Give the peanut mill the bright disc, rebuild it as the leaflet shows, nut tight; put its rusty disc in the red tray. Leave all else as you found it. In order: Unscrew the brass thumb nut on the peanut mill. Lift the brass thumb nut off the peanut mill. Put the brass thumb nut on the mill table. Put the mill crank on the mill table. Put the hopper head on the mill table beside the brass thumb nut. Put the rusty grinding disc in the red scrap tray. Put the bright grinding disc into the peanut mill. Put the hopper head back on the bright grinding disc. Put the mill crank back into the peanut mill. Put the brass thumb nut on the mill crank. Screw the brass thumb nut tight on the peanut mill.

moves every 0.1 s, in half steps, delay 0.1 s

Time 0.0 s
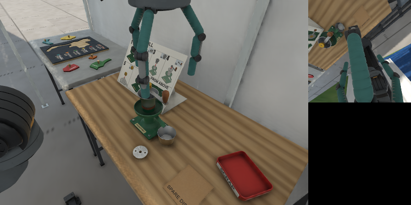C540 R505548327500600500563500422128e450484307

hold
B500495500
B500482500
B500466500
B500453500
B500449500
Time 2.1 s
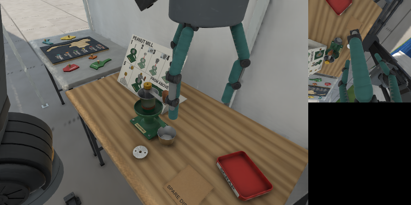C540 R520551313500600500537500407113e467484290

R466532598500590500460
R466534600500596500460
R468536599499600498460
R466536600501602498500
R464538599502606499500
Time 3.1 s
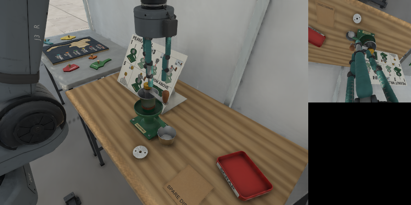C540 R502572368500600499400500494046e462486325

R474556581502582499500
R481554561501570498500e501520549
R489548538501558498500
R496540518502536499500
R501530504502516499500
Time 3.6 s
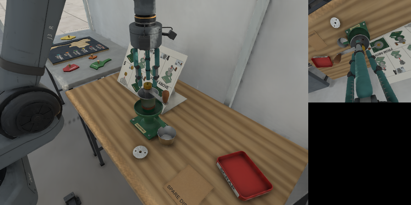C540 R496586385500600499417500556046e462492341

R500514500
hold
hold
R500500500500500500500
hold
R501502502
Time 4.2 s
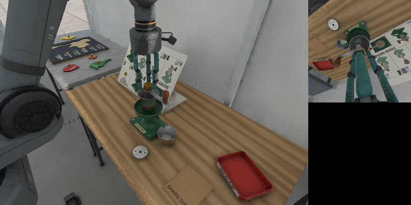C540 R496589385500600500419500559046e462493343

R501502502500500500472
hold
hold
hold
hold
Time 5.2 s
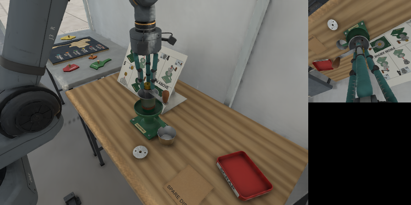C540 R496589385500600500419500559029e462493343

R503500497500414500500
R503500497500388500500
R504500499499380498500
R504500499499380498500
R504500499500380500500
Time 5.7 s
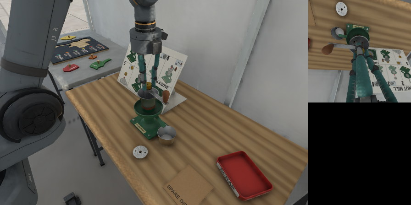C540 R496589385500600500401500488029e464493342

R504500499500380500500
R504500501502380499500
R504500501500380500500
R502500501499378498500
R502500501502380499500
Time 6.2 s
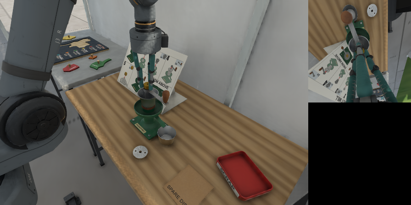C540 R496589385499600499467499406029e466494341

R502500501502378499500
R502500501502380499500
R501500502500380500500
R501500502502380499500
R501500502502380499500
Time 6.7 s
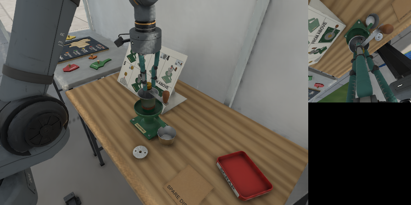C540 R496589385500600500561500421029e467495339

R501500502500382500500
R499500502500378500500
R498500501502378499500
R498500501500380500500
R498500501500380500500
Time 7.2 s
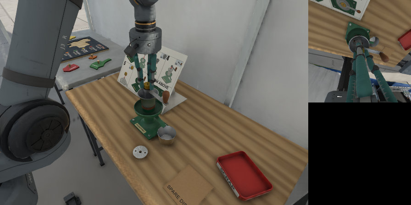C540 R496589385500600500595500531029e468495338

R498500499500382500500
R498500499500384500500
R499500498500402500510
R499500498500460500509
R498500499500524500500
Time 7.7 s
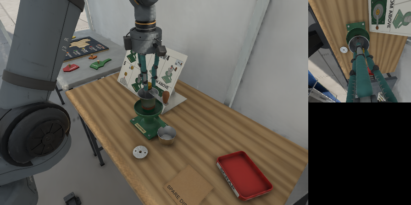C540 R497589385500600500528500596029e469496337

R499500498500574500500
R502500499500604500500
R501500502500614500500
R499500502500616500500e500500500
R500500500500616500500
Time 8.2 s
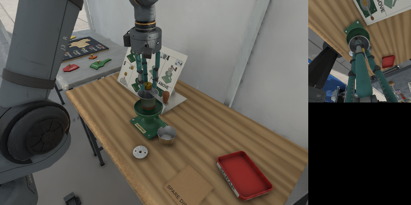C540 R496589385500600500576500566038e468496338

R501500498500616500500
R500500500500616500500
R499500502500616500500
R501500502500616500500
R502500501500616500500
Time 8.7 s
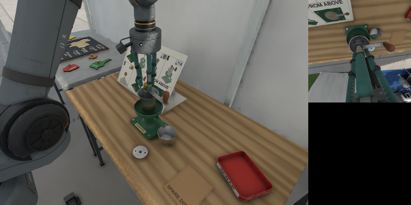C540 R496589385500600500593500464038e468495338

R502500499500616500500
R500500500502616499500
R500500500502616499500
R500500500500616500500
R500500500500614500500
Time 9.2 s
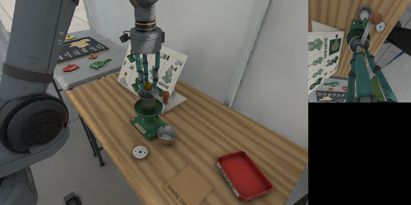C540 R497589385500600500511500401038e467494339

R500500500500616500500
R502498499500614500500
R502500499500616500500
R500500500500616500500
R499500498500616500500
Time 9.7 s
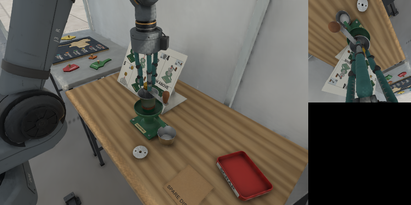C540 R497589385500600500418500443038e465493341

R499500498498616501500
R500500500498616501500e497500505
R500500500500612500500
R499500498500598500487
R500500500500540500500
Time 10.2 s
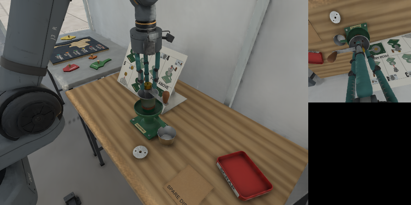C540 R497589385500600500411500545038e463493342

R501500502500476500500
R502500501499426498500
R502500501499396498500
R502500501500384500500
R502500501500382500495
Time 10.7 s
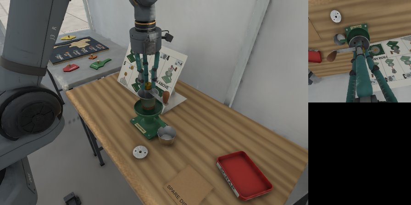C540 R496589385500600500402500520029e463493342

R502500501502382499500
R502500501502384499500
R502500501502384499500
R501500502500384500500
R501500502500384500500
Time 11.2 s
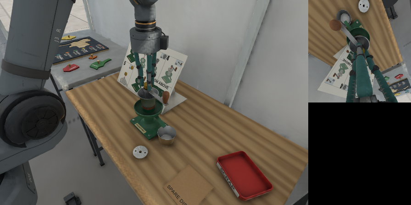C540 R496589385500600500437500423029e465493341

R500500500502386499500
R500500500502384499500
R500500500500384500500
R500500500500384500500
R500500500500384500500
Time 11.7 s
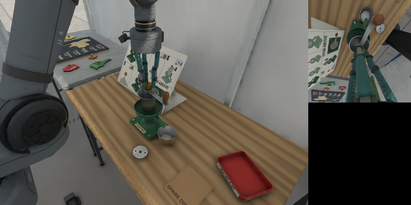C540 R496589385500600500538500408029e467494339

R500500500499384498500
R500500500499384498500
R500500500500386500500
R499500498500384500500
R499500498500384500500
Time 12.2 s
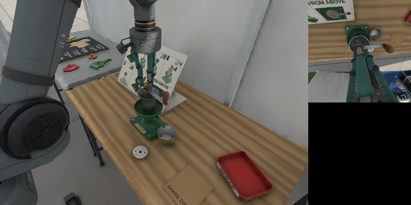C540 R496589385500600500600500491029e468495338

R499500498500384500500
R501500498499384498500
R501500498499386498500
R501500498500388500500
R502500499500398500500
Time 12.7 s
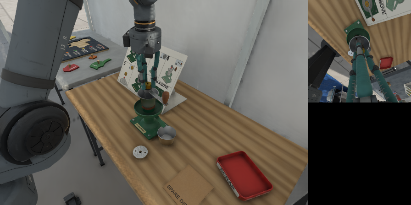C540 R496589385500600500555500583029e469496337

R502500499500436500500
hold
hold
hold
R502500499500522500510
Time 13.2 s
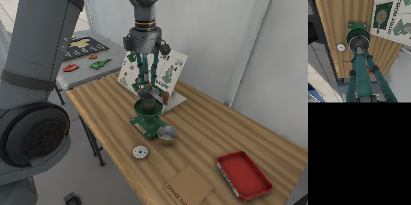C540 R496589385500600500510500600029e469496337

R502500499500548500509
R500500500500578500500
R499500502500604500500e499502498
R498500501500614500500
R500500500500616500500
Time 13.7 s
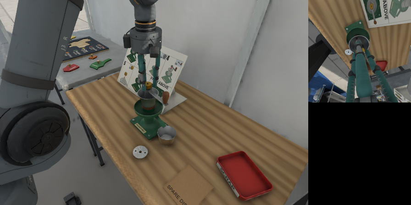C540 R496589385500600500560500580038e469496337

R500500500500616500500
R499500502500616500500
R499500502500614500500
R500500500501616502500
R502500499501618502500
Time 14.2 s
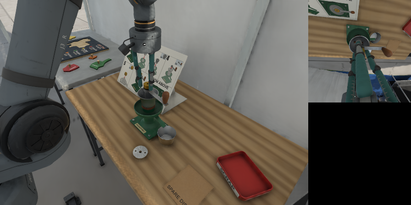C540 R496589385500600500599500486038e468495338

R502500499500616500500
R501500502500616500500
R501500502500616500500
R500500500500616500500
R500500500500614500500
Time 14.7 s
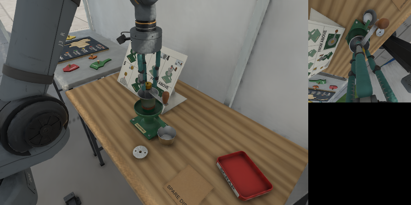C540 R497589386500600500533500405038e467494339

R500500500500616500500
R501500498500616500500
R502500499500616500500
R500498500500616500500
R500500500498616501500
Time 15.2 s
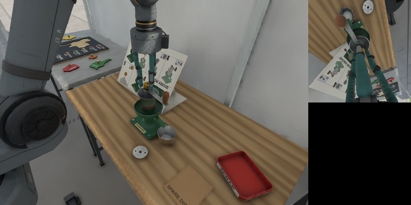C540 R497589385499600500432500427038e465493341

R499500498498614501500
R499500498499614498500
R500500500499616498500e494498502
R500500500500612500500
R502500499500596500487
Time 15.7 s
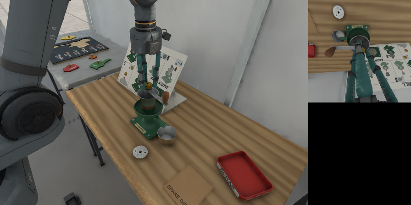C540 R496589385500600500403500526038e463493342

R500500500500540500500
R498500501500476500500
R502500499500424500500
R504500499500396500500
R502500499499386498500
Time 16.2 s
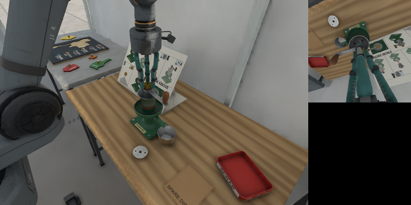C540 R496589385500600500408500540030e463493342

R504500499499382498495
R504500499500382500500
R504500499500382500500
R504500499499384498500
R504500499499384498500
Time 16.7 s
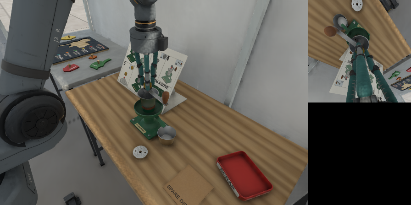C540 R496589385499600500422500438029e465493341

R504500501500384500500
R502500501500382500500
R502500501502382499500
R502500501502382499500
R502500501502384499500
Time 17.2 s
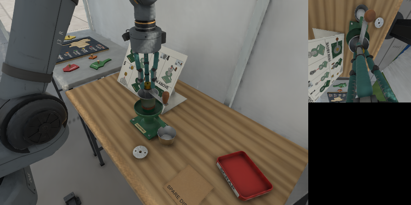C540 R496589385500600500517500402029e467494339

R502500501500384500500
R501500502499384498500
R501500502502384499500
R501500502502384499500
R500500500500382500500
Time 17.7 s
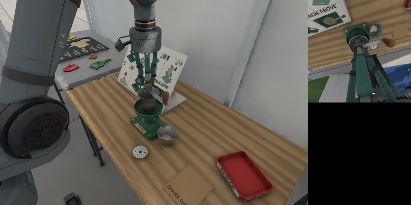C540 R496589385500600500595500469029e468495338

R500500500500382500500
R500500500500384500500
R500500500500384500500
R499500498500384500500
R499500498502388499500
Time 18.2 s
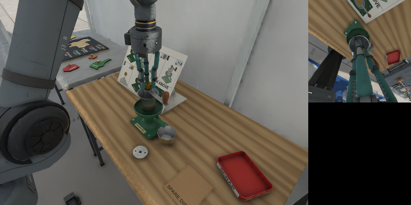C540 R496589385500600500579500562029e469496337

R499500498500402500510
R499500498500458500509
R499500498500524500500
R500498500500574500500
R499498502500602500500
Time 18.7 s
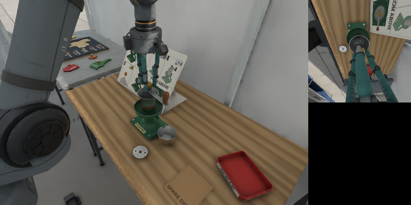C540 R496589385500600500526500596038e469496337

R501500502500616500500
R501502502500618500500e500500500
R500500500500618500500
R500500500500616500500
R500500500500616500500
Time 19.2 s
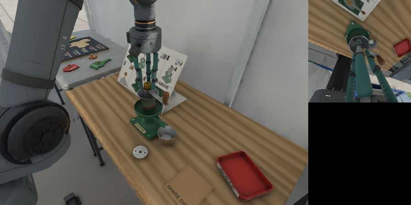C540 R496589385500600500592500538038e469496337

R498500501500614500500
R500500500500616500500
R502500501500616500500
R502500501500616500500
R500500500500616500500
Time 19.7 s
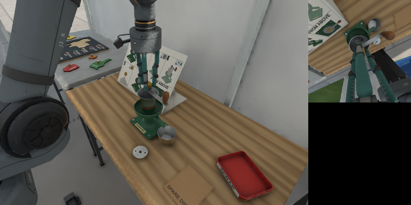C540 R497589385500600500570500428038e468495339

R500500500500614500500
R500500500500616500500
R500500500500616500500
R500500500500616500500
R500500500500616500500
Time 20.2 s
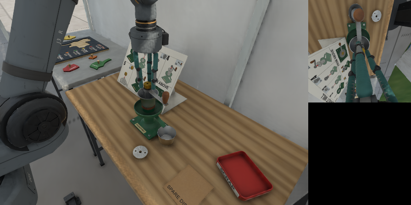C540 R497589385499600500469500405038e466494340

R500498500499616498500
R500498500499614498500e496498499
R500500500500616500500
R501502498500614500500
R501500498500616500500
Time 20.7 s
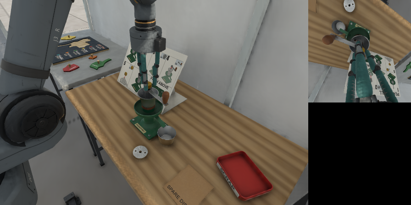C540 R497588385500600500402500482039e465493341

R498500501500612500500
R500500500500602500500
R500500500500564500500
hold
hold
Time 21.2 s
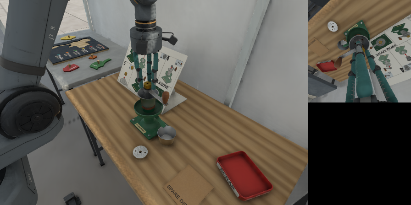C540 R497589385500600500426500567038e463492342

hold
R500500500500478500487
R500500500500452500500
R502500499500422500500
R502500499500396500500
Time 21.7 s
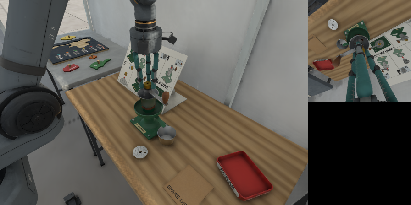C540 R496589385500600500419500559036e463492342

R502500499499386498500
R502500499499384498500
R502500499500384500495
R502500499500384500500
R502500499500384500500
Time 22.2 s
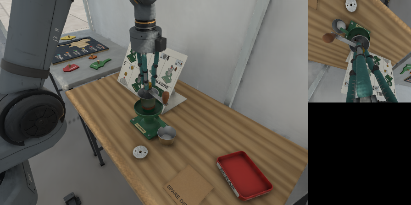C540 R496589385500600500406500466029e465493341

R502500499500384500500
R500500500500384500500
R500500500500384500500
R500500500500384500500
R500500500500386500500
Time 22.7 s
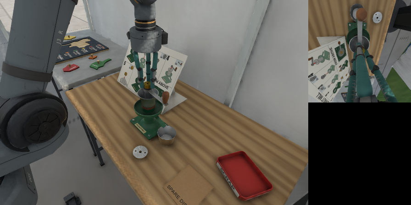C540 R496588385500600500497500400029e466494340

R500500500500384500500
R500500500500384500500
R502500499500384500500
R501500498502384499500
R501500498502384499500
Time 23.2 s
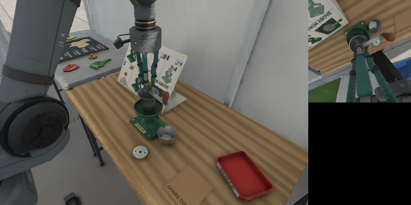C540 R496588385500600500581500441029e468495339

R502500499500386500500
R502500499499384498500
R502500499499384498500
R502500499499384498500
R502500499499384498500
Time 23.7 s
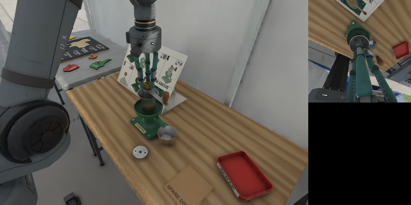C540 R496588385500600500590500543029e469496337

R502500499499388498500
R502500499499400498510
R502500499500458500509
R502500499500524500500
R498500501502576499500
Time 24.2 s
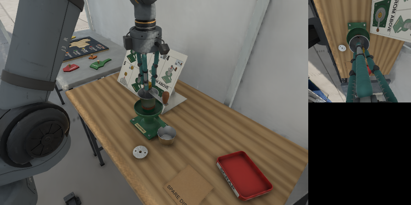C540 R497588385500600500517500599034e469496337

R498498501499604498500e497500497
R498498501500614500500
R500500500500614500500
R501500502500616500500
R501502502500616500500
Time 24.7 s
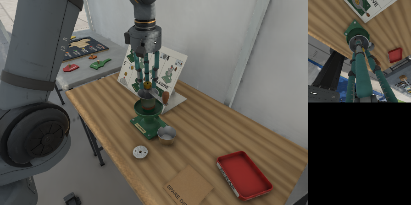C540 R496588385500600500588500548038e469496337

R500500500500618500500
R500500500500616500500
R500500500500616500500
R500500500500614500500
R500500500502616499500
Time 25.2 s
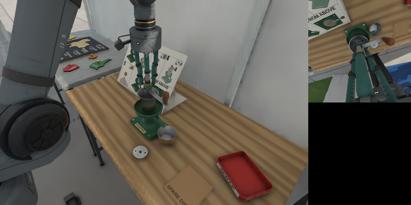C540 R496588385500600500589500454038e468495338

R501500502502616499500
R500500500500616500500
R500500500500614500500
R502500499500616500500
R502500499500616500500
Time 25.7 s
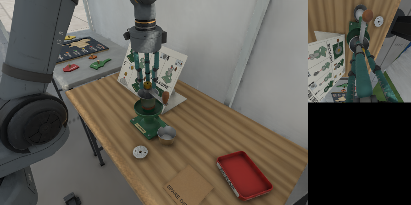C540 R497588385500600500490500400038e466494339

R500500500500616500500
R500500500500616500500
R500500500500616500500
R500500500500614500500
R499500498500616500500
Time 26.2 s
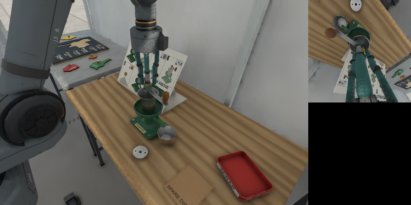C540 R497588385500600500408500462038e465493341

R499500498500616500500e496498501
R500500500500612500500
R502500499500598500484
R500500500500540500500
R498500501498476501500
